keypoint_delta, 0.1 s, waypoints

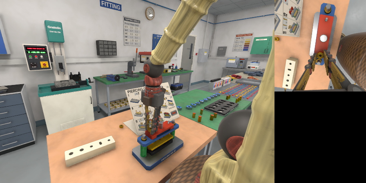R 67 332 507, 0 100 1, 76 1 -65, 26. Base. Camera 496, 0 29 96, 100 -1 0

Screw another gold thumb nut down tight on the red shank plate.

R500500501537501488465500508 B501500500
